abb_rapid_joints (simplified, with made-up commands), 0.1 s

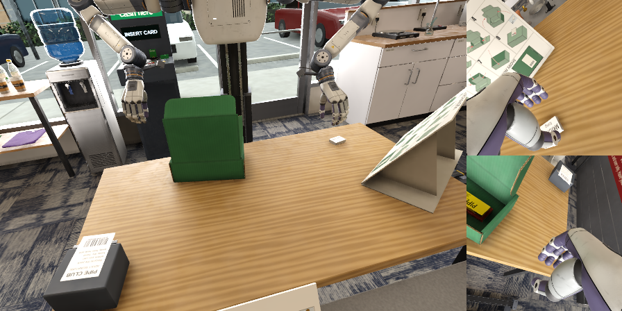R joints 66 93 -113 136 16 -44 77, 324 -349 175, -9 0 -100, 100 0 -9, 29, tips 15 25 124, 21 69 125, 4 69 126, -12 69 121, -27 71 109. L joints 24 84 -86 131 -8 -60 113, 308 362 114, 0 -1 -100, -93 -36 0, 57, tips 15 -11 125, 21 -83 126, 4 -83 126, -13 -83 122, -28 -85 109. Torso joints 865. Base. Camera 1212 26 528, -85 -4 -53, -1 100 -7
T_ROB_R: MoveAbsJ [65.8,93.3,-113.2,135.6,16.0,-44.0,76.9], v10, fine, tool0;
T_ROB_R: g_MoveTo 28.8;
T_ROB_R: Set_thumb [14.8,24.9,124.3];
T_ROB_R: Set_index [21.0,68.5,125.5];
T_ROB_R: Set_middle [4.4,68.8,125.5];
T_ROB_R: Set_ring [-12.4,69.0,121.4];
T_ROB_R: Set_little [-27.1,71.2,109.2];
T_ROB_L: MoveAbsJ [24.1,83.5,-86.0,130.9,-8.0,-60.0,112.6], v10, fine, tool0;
T_ROB_L: g_MoveTo 56.7;
T_ROB_L: Set_thumb [15.0,-11.1,124.6];
T_ROB_L: Set_index [21.1,-82.7,125.7];
T_ROB_L: Set_middle [3.7,-82.9,125.7];
T_ROB_L: Set_ring [-12.6,-83.3,121.6];
T_ROB_L: Set_little [-27.6,-85.5,109.5];
Set_torso [865.0];
Set_base [0.0,0.0,0.0];

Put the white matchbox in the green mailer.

T_ROB_R: MoveAbsJ [65.9,93.2,-113.1,135.6,16.1,-44.1,76.9], v10, fine, tool0;
T_ROB_R: g_MoveTo 28.9;
T_ROB_R: Set_thumb [14.8,24.8,124.9];
T_ROB_R: Set_index [21.0,69.2,125.6];
T_ROB_R: Set_ring [-12.4,69.6,121.4];
T_ROB_R: Set_little [-27.2,71.1,109.2];
T_ROB_L: MoveAbsJ [22.2,84.5,-86.2,126.3,-9.2,-57.8,118.2], v300, fine, tool0;
T_ROB_L: g_MoveTo 57.0;
T_ROB_L: Set_thumb [15.0,-10.9,124.6];
T_ROB_L: Set_index [21.0,-83.3,125.7];
T_ROB_L: Set_middle [3.8,-82.9,125.9];
T_ROB_L: Set_ring [-12.6,-83.8,121.6];
Set_base [0.0,-0.2,0.0];
